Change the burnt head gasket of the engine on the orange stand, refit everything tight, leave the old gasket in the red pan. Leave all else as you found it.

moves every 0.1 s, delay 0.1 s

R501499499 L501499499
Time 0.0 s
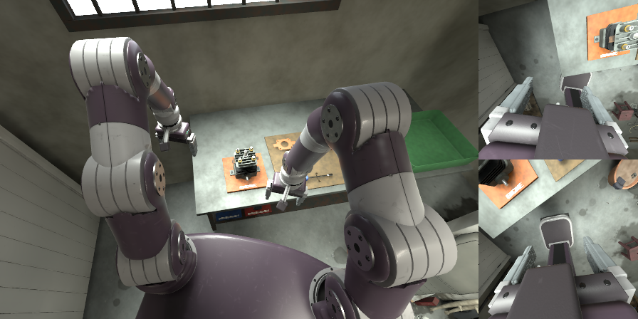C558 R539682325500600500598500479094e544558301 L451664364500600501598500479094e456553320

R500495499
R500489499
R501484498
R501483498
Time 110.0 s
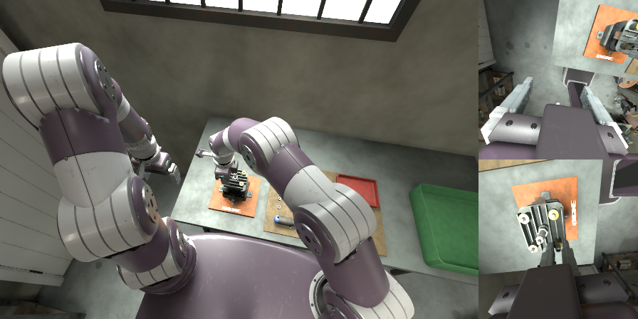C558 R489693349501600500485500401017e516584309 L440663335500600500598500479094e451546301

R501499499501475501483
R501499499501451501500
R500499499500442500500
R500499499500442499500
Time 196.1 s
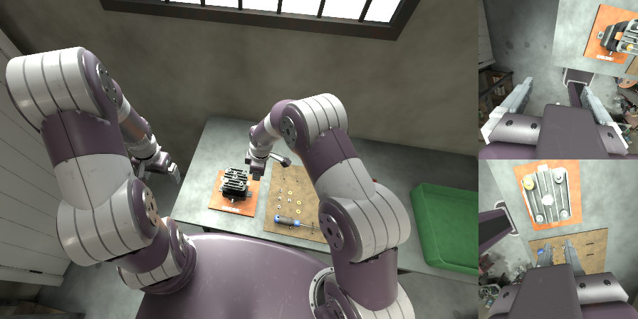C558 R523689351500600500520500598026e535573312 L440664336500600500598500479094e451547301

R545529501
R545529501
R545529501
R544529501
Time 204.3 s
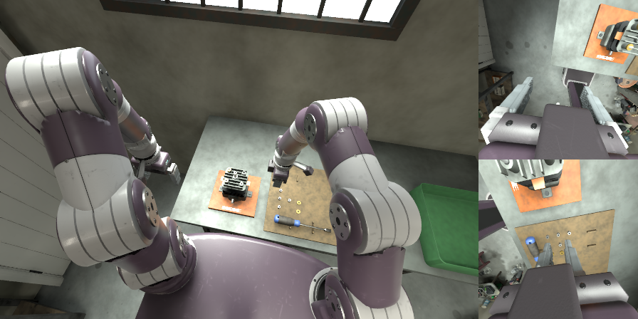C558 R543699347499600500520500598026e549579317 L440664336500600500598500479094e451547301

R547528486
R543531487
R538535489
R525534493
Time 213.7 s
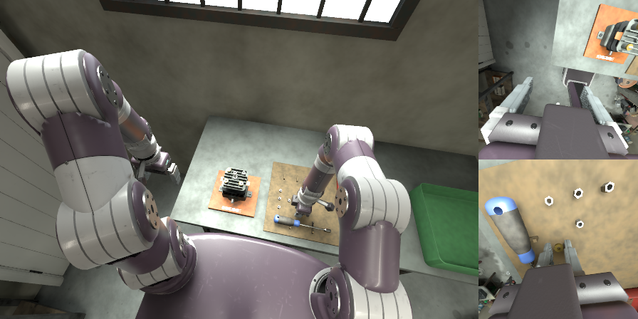C558 R564731331500600500520500598025e563603323 L440664336500600500598500479094e451547301

R500499499500500500475
hold
hold
hold
R501495499
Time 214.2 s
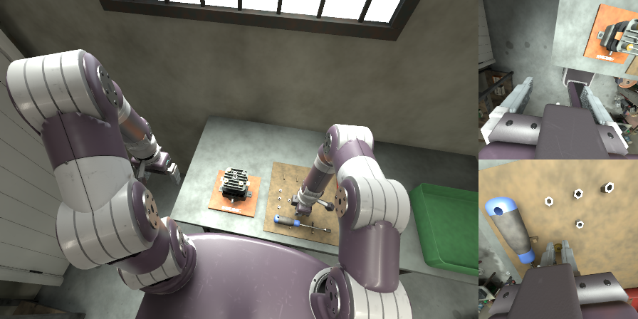C558 R564730331500600500520500598016e563603323 L440664336500600500598500479094e451547301

R501486499e500488491 Le500499500
R498475500501500501500e498478487
R493463502e493466490 Le500500500
R485457505e486460494 Le500500499
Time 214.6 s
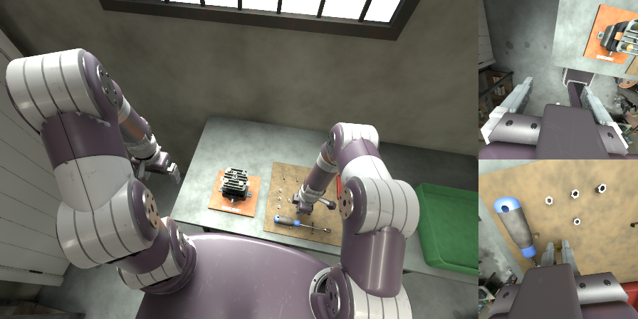C558 R563720331500600501520499598016e562593319 L439664335500600500598500479094e451547301

R473461511499500500500e477467494
R465466516e470473494 Le500501499
R462467518
R461467518
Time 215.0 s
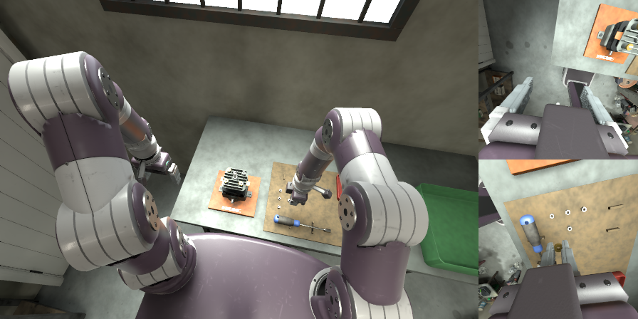C558 R552707337500600501520499598016e551580316 L440664336500600500598500479094e451548300

R461468517
R461469517e487490494 Le499498504
R460470518
R458473519
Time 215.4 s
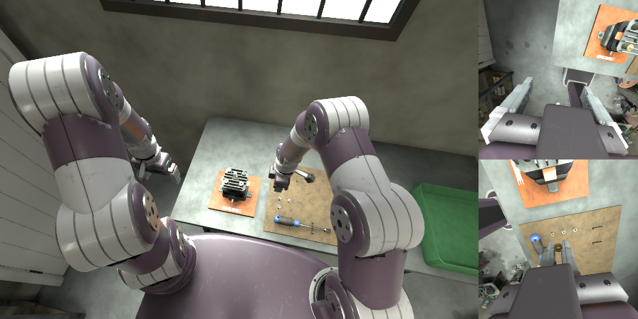C558 R535694345500600500520500598016e540573312 L440665336500600500598500479094e451548301

R456479520
R454486521
R454494521
R461501519
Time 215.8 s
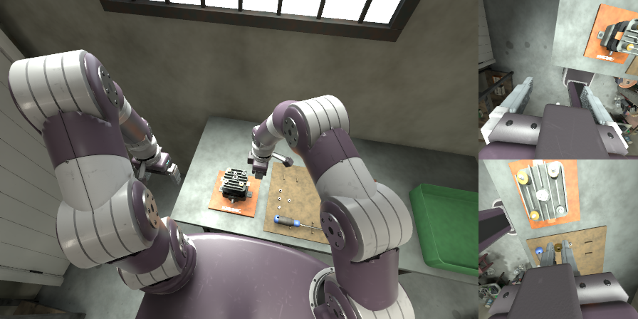C558 R516686354501600500521500598016e530576312 L440665336500600500598500479094e451548301

R477509511
R490513504
R498508500
hold
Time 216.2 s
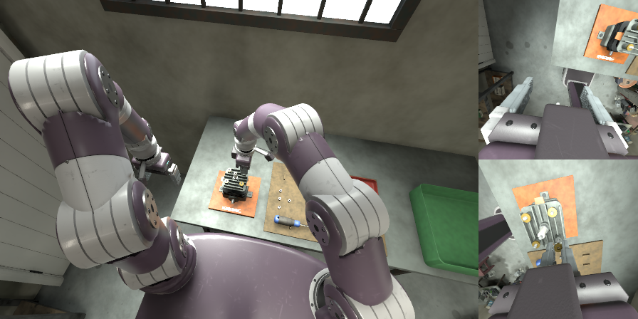C558 R507690358500600500520500598016e526581314 L440665335500600500598500479094e451548301

hold
hold
hold
R501501499
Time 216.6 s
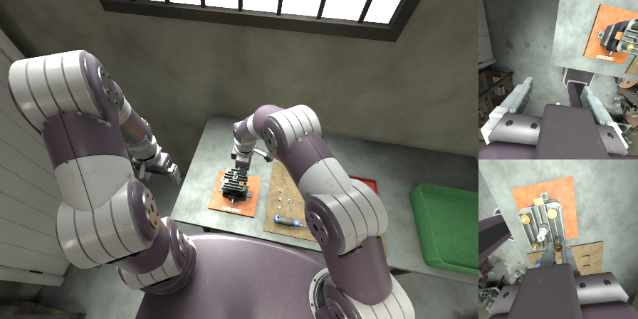C558 R507690358500600500520500598016e526581314 L440665336500600500598500479094e451548301

R501502499
R501503499
R501504499
R501505499
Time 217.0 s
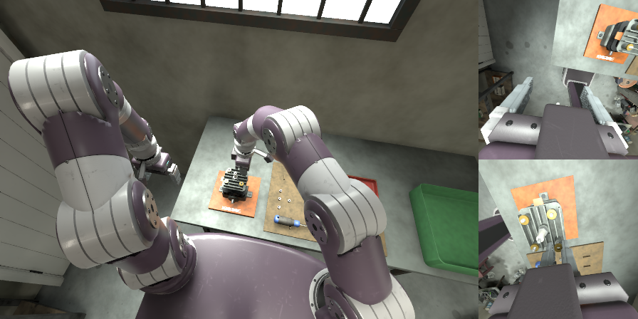C558 R507692358500600500520500598016e526583314 L440665336500600500598500479094e451548301

R501505499
R501505499
R501505499
R501504499500500500500
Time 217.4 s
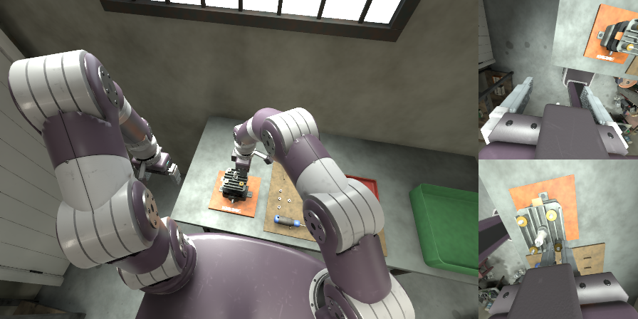C558 R507694358500600500520500598016e526584315 L440665336500600500598500479094e451548301

hold
hold
R501500499500500500510
R501500499500500500509
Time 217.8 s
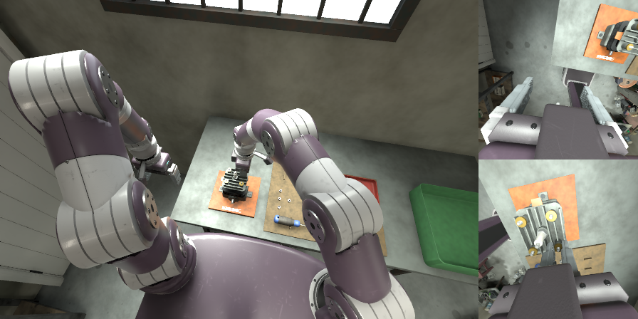C558 R507695358500600500520500598025e526585315 L440665336500600500598500479094e451548301

hold
hold
R500494498
R500484498
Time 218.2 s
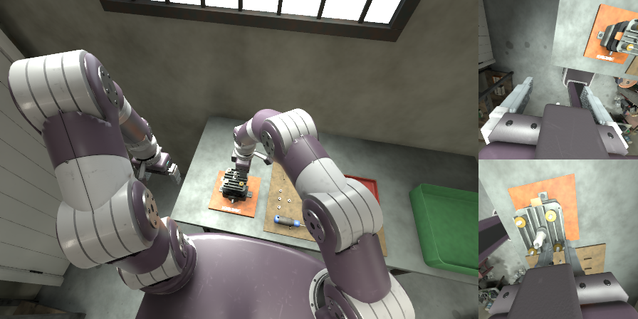C558 R507694358500600500520500598025e526584315 L440665335500600500598500479094e451548301

R508479496500496500500
R524482491500488500500
R539491487500482500500
R547501484500480500500
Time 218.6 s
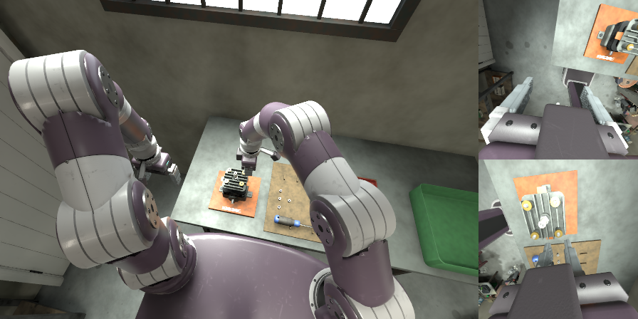C558 R516688355500600500505500600025e532576313 L440665336500600500598500479094e452548301

R547512483500480500500
R543524484500480499500
R539533486500480499500
R536538487500480499500
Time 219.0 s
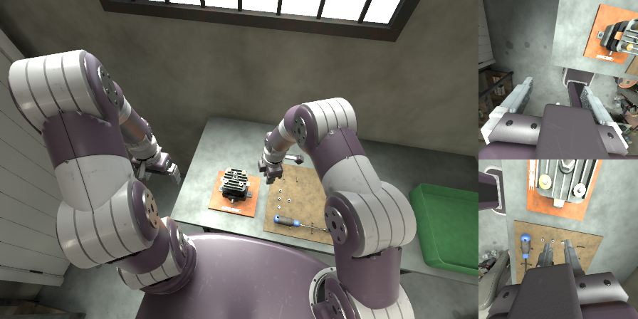C558 R534697349499600500475500597025e541578315 L440665336500600500598500479094e451548301

R532541489500481499500
R527543491500481500500
R519542493501482500500
R510534496501486499500e504529512 Le500500499
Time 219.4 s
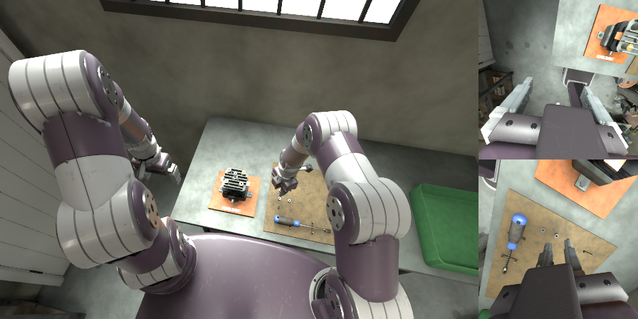C558 R545715345499600499449500586025e548592320 L440665336500600500598500479094e451548301

R503522498501492499500
R500510499
R500502499501499500500
hold
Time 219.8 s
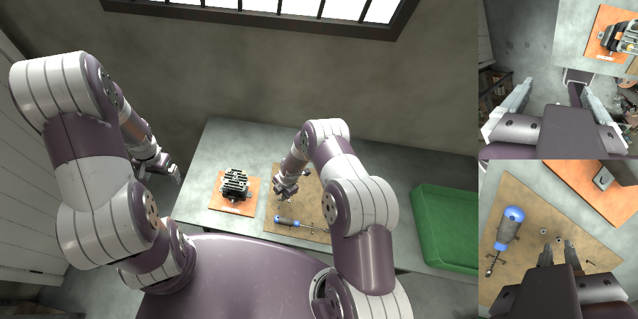C558 R546721345500600500443500582025e548597322 L440665335500600500598500479094e451548301

hold
R500510500500500500495 Le502504495
R500520501
R500521500
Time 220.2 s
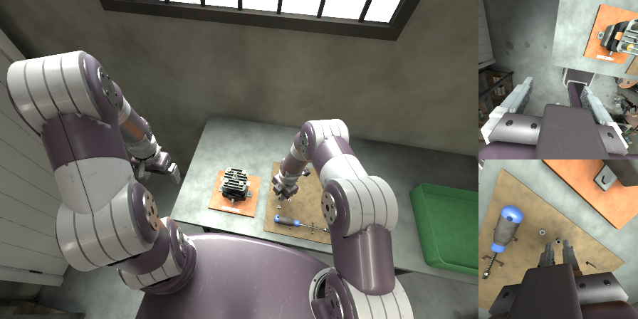C558 R546724345500600500442500582020e548600323 L440663336500600500598500479094e452547299

R501516500
R501510499
hold
hold
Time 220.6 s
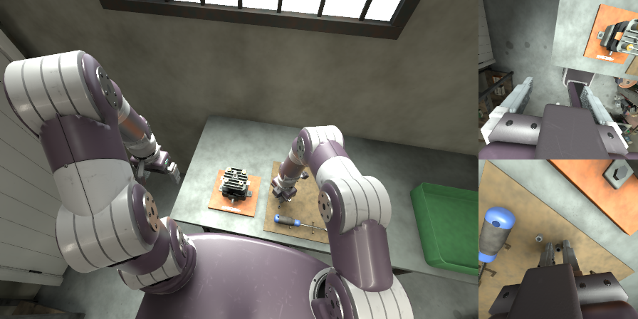C558 R546729345500600500442500582020e548604323 L440663335500600500598500479094e452547299

hold
R500499499500501500480
hold
hold
hold
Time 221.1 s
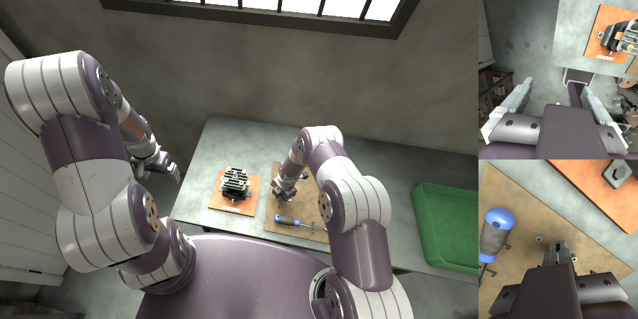C558 R546729345500600500443500582009e548604323 L440663336500600500598500479094e452547300

R501493499500499500500
R501483499501497500500
R497471499501492501500
R492459498500484500500
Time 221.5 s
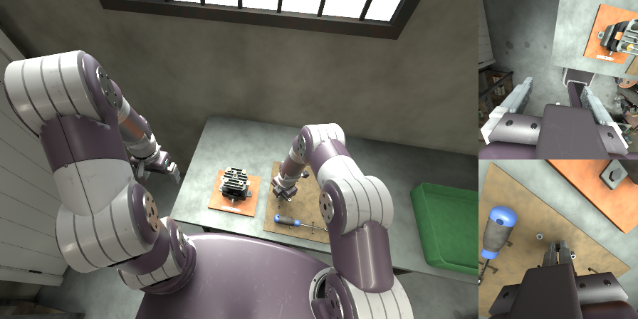C558 R546724345500600501440499580009e548597322 L440663335500600500598500479094e452547299

R483454499499479500500
R472456501499478500500
R465460501499478500500
R462461501499477500500
